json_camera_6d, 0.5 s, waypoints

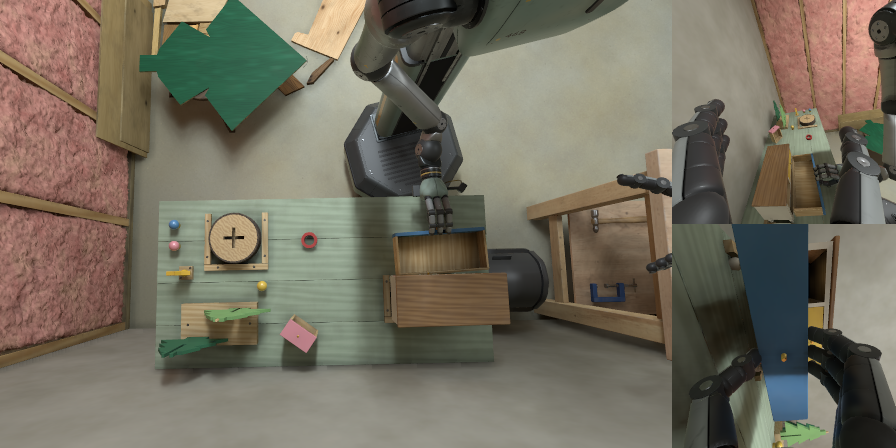R 285 17 1108, 7 99 -13, -1 -13 -99, 49, tips 0 -34 144, 23 33 146, 0 33 146, -23 33 146. L 506 -7 638, -99 13 5, -10 -91 41, 126, tips 0 76 145, 23 -74 147, 0 -74 147, -23 -74 147. Base. Camera 1190, 0 -10 -99
{"right": {"position": [0.285, 0.017, 1.108], "rotation": [0.998, -0.070, 0.003, -0.006, -0.126, -0.992], "gripper": 0.049, "thumb": [0.000, -0.034, 0.144], "index": [0.023, 0.033, 0.146], "middle": [0.000, 0.033, 0.146], "ring": [-0.023, 0.033, 0.146]}, "left": {"position": [0.506, -0.007, 0.638], "rotation": [-0.102, -0.403, -0.909, -0.099, -0.905, 0.413], "gripper": 0.126, "thumb": [0.000, 0.076, 0.145], "index": [0.023, -0.074, 0.147], "middle": [0.000, -0.074, 0.147], "ring": [-0.023, -0.074, 0.147]}, "base": [0.000, 0.000, 0.000]}

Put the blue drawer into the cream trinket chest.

{"right": {"position": [0.282, 0.031, 1.106], "rotation": [0.999, -0.048, 0.002, -0.004, -0.122, -0.993], "gripper": 0.034, "thumb": [0.000, -0.009, 0.137], "index": [0.023, 0.019, 0.143], "middle": [0.000, 0.018, 0.143], "ring": [-0.023, 0.018, 0.143]}, "left": {"position": [0.505, -0.007, 0.638], "rotation": [-0.103, -0.403, -0.909, -0.099, -0.906, 0.412], "gripper": 0.126, "thumb": [0.000, 0.076, 0.145], "index": [0.023, -0.074, 0.147], "middle": [0.000, -0.074, 0.147], "ring": [-0.023, -0.074, 0.147]}, "base": [0.001, 0.000, 0.000]}
